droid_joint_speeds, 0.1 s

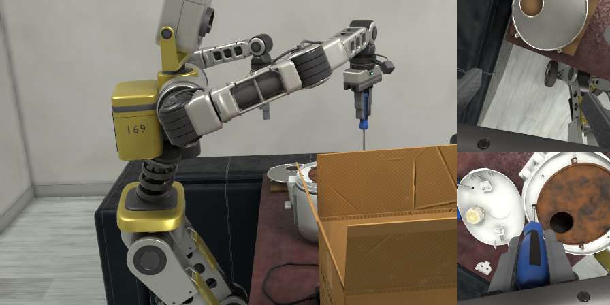R joints 109 3 -98 61 -70 92 -78, 510 13 322, 2 2 -100, -71 -70 -3, 24. L joints 132 98 -120 128 93 -103 31, 287 390 241, 0 0 -100, 0 -100 0, 110. Torso joints 396. Base. Camera 97 -1621 817, 3 94 -33, 100 -6 -7

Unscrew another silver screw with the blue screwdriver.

[-0.12, -0.02, 0.19, -0.12, -0.14, 0.15, -2.09, 1.00, 0.00, 0.00, 0.00, 0.00, 0.00, 0.00, 0.00, 0.00, 0.000, 0.000, 0.000, 0.00]
